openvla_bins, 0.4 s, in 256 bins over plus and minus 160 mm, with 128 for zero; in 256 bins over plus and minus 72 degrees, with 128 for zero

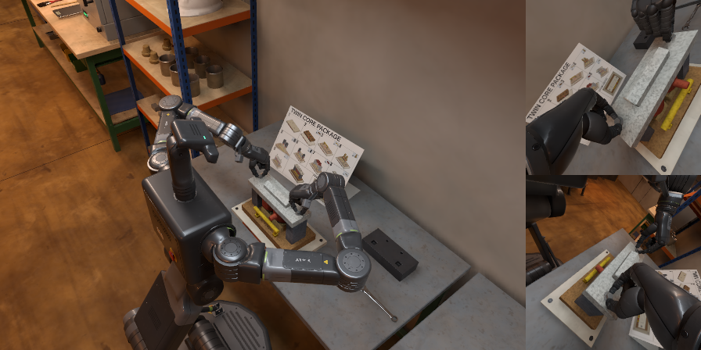R 130 130 1496, 1 73 69, -75 -45 49, 1, tips 14 36 124, 16 60 124, 6 44 69, -10 40 61, -22 39 56. L -11 -3 1635, 0 72 70, -99 10 -11, 2, tips 16 -35 124, 16 -59 125, 6 -44 73, -10 -40 64, -21 -39 58. Base. Camera 2185, 0 -72 -69

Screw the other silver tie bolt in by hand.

128 128 128 129 175 173 0 129 132 127 128 124 127 128 128 126 128 129 126 128 128 126 128 128 127 128 175 172 0 128 125 127 129 132 127 128 128 125 128 128 125 128 128 127 128 128 128
